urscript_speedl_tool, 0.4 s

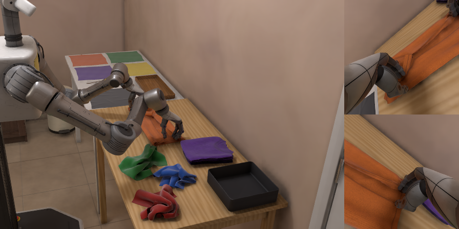R 22 938 1674, -11 99 -4, 93 11 35, 30, tips 15 28 134, 25 74 136, 7 74 135, -11 74 131. L -158 928 1931, -11 99 -3, -94 -11 -31, 30, tips 15 -28 134, 25 -73 135, 6 -74 135, -12 -74 131. Base. Camera 1747, 2 44 90, 100 -4 0

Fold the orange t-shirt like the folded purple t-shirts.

speedl(in_tool([0.000, -0.042, 0.006, 0.03, 0.00, 0.00]), a=5) # right
rq_move(181) # right
set_thumb([0.000, 0.000, 0.000]) # right
set_index([0.000, 0.000, 0.000]) # right
set_middle([0.000, 0.000, 0.000]) # right
set_ring([0.000, 0.000, 0.000]) # right
speedl(in_tool([0.000, 0.055, 0.005, -0.05, -0.01, 0.13]), a=5) # left
rq_move(181) # left
set_thumb([0.000, 0.000, 0.000]) # left
set_index([0.000, 0.000, 0.000]) # left
set_middle([0.000, 0.000, 0.000]) # left
set_ring([0.000, 0.000, 0.000]) # left
set_base([0.000, 0.000, 0.000])
